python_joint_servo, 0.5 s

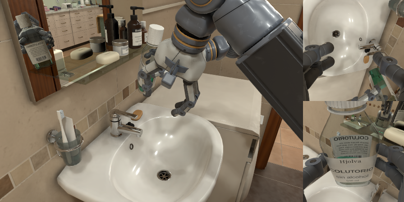R joints 9 117 35 53 -58 32, 649 -99 1214, 80 55 -21, 59 -78 19, 64, tips 0 -44 145, 12 38 147, -12 37 147. L joints -10 130 134 9 -106 -164, 558 47 1195, 36 -21 -91, 93 7 35, 56, tips 0 37 145, 12 -36 146, -12 -36 146. Torso joints 552. Camera 401 440 1420, 37 -80 -48, -90 -43 0
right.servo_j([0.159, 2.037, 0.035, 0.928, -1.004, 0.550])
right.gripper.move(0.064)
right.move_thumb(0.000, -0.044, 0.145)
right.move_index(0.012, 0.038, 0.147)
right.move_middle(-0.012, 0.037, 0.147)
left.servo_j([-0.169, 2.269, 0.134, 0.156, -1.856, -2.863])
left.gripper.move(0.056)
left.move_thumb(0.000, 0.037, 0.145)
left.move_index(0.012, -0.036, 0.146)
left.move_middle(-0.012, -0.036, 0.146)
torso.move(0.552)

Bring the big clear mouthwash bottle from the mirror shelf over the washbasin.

right.servo_j([0.347, 1.760, 0.027, 1.263, -1.236, -0.082])
right.gripper.move(0.049)
right.move_thumb(0.000, -0.019, 0.141)
right.move_index(0.012, 0.019, 0.143)
right.move_middle(-0.012, 0.018, 0.143)
left.servo_j([-0.349, 2.237, 0.145, 0.080, -1.800, -2.860])
left.gripper.move(0.057)
left.move_thumb(0.000, 0.038, 0.145)
left.move_index(0.012, -0.037, 0.146)
left.move_middle(-0.012, -0.037, 0.146)
